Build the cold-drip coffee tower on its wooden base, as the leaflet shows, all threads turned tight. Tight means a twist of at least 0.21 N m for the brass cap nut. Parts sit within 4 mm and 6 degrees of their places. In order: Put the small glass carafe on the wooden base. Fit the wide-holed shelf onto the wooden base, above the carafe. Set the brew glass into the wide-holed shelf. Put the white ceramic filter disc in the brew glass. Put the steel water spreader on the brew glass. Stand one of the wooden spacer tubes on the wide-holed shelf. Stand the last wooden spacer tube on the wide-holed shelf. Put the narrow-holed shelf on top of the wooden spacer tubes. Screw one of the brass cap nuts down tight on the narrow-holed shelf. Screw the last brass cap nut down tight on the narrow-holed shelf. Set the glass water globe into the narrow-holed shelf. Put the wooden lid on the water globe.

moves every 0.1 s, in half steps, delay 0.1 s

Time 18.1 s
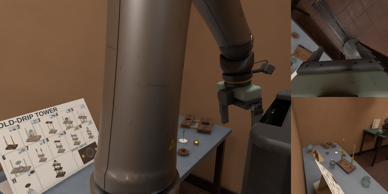C516 R558563379516599504528499404110e496474310

hold
R490504504500498498500
R477512508501494496500
R456522517503490491500
R433532525504486487500
R417540529506484485500
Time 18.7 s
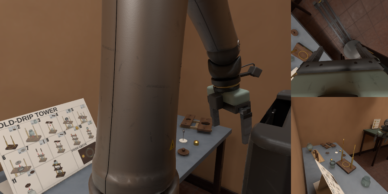C516 R551566382521598506533499406110e495474308

R414544532508482485500
R410544534508480487500
R408544535508480487497
R410544532508480485500
R410544534510480484500
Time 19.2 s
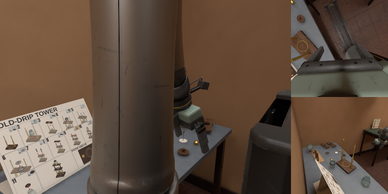C516 R526578391533593518549499413107e491473307

R408542535510482486500
R408542533510482488500
R408544531512480488500
R407544527512480488497
R406544521512482488500
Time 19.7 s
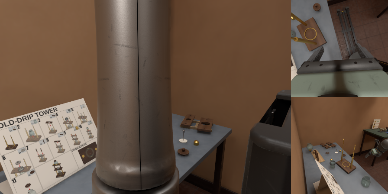C516 R500591399540585534565499424107e490474317

R405544515512482488500
R404544507514480488500e475522571
R402542497515480490500
R405540486513482490500
R405540476513482490500
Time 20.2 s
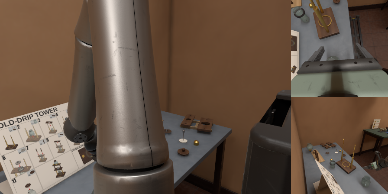C516 R473603401541575551578500437104e483480336

R414538465513482492500
R423534457513484494500
R441526461509488495500
R461516470506492497500
R481508483
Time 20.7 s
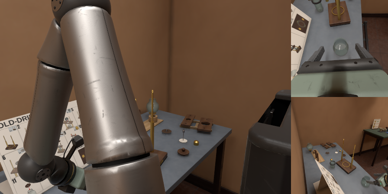C516 R453612391538566564586500449104e466489348

hold
R500500500500500498500
hold
hold
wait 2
R505516507
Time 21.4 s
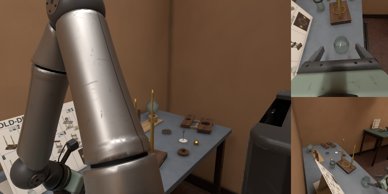C516 R451612390538565565586500450104e463490349

R512532514e498524537
R522552525
R529566532
R528568534
R523560531
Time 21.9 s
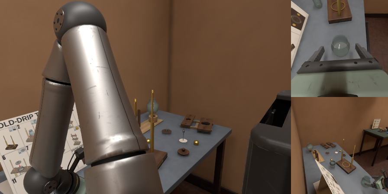C516 R456623395538565565586500450104e461499360

R516546524
R511532517
R505516507
R500504502
hold
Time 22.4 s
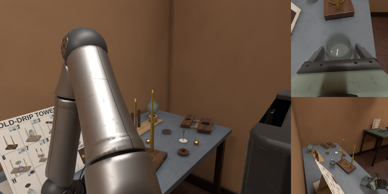C516 R460634401538565565586500450104e460509369

hold
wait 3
R500500500500500502461
hold
hold
hold
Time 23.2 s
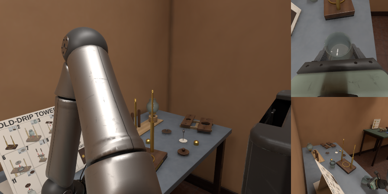C516 R460634401538566565586501450077e460508369

R500490500
R500476500
R502460502
R507446505498500500500e531450463
R518434513498498500500e547440450
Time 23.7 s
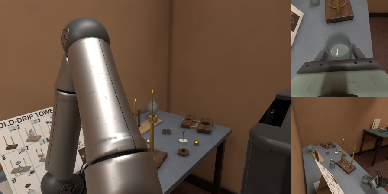C516 R460628401537566565587500450077e462504365

R534428525496494501500e559432438
R544424534496492503500
R548422537494494503500
R548422537494494503500
R550420537496494503500
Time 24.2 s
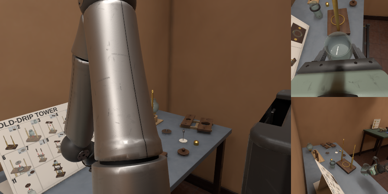C516 R470607409533569564589500454077e477486348

R550420537496492503500
R548422537494492503500
R546426537494494501500
R544430534496494501500
R537444527496494501500
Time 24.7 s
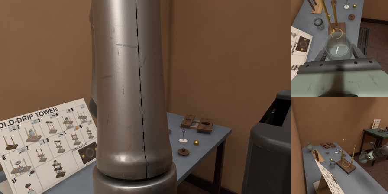C516 R484586419527573563592500460077e487476326

R525462518498496500500
R512478512
R505490503
hold
hold
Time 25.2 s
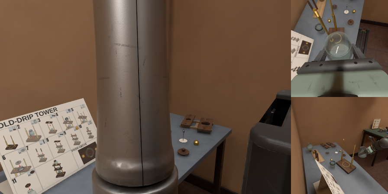C516 R488579423525574562593500463077e489475320

hold
R498500500500498500500
R499500506500492500500
R498500514500480500500
R495498519500466502500
R493498517500456500500
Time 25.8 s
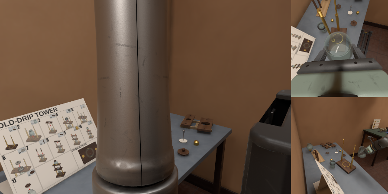C516 R488579425518574565596500473077e489475320

R490498512502450500500
R490498504500446500500
R491498491500446500500
R491500483500450500500
R493502481500460500500
